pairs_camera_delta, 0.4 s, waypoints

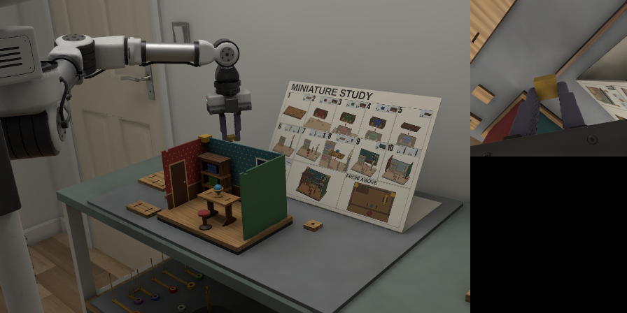R -11 -53 1360, 6 94 33, 98 -13 18, 24. Base. Camera 543, -7 -94 -33

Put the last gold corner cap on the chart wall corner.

position x=+39 y=-4 z=-114 rotation rx=+1.7 ry=+25.7 rz=+8.9 grip=-24 | base forward=+0 left=+0 turn_left=+0.0
